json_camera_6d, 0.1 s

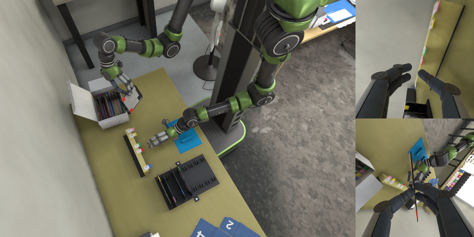R -231 -121 1082, 55 73 39, 79 -31 -54, 0, tips 0 -8 144, 12 7 146, -12 6 146. L -129 130 1151, -85 47 -23, -4 37 93, 13, tips 0 15 145, 12 -14 147, -12 -14 147. Base. Camera 1963, 0 -46 -89
{"right": {"position": [-0.231, -0.121, 1.082], "rotation": [0.276, -0.606, 0.746, 0.785, -0.305, -0.539], "gripper": 0.000, "thumb": [0.000, -0.008, 0.144], "index": [0.012, 0.007, 0.146], "middle": [-0.012, 0.006, 0.146]}, "left": {"position": [-0.129, 0.130, 1.151], "rotation": [-0.525, -0.797, 0.300, -0.039, 0.375, 0.926], "gripper": 0.013, "thumb": [0.000, 0.015, 0.145], "index": [0.012, -0.014, 0.147], "middle": [-0.012, -0.014, 0.147]}, "base": [0.000, 0.000, 0.000]}

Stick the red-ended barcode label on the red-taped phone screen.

{"right": {"position": [-0.231, -0.121, 1.082], "rotation": [0.276, -0.606, 0.746, 0.785, -0.306, -0.539], "gripper": 0.000, "thumb": [0.000, 0.006, 0.137], "index": [0.012, -0.005, 0.140], "middle": [-0.012, -0.007, 0.140]}, "left": {"position": [-0.150, 0.145, 1.165], "rotation": [-0.520, -0.764, 0.382, 0.006, 0.444, 0.896], "gripper": 0.013, "thumb": [0.000, 0.016, 0.146], "index": [0.012, -0.014, 0.147], "middle": [-0.012, -0.015, 0.147]}, "base": [0.000, 0.000, 0.000]}
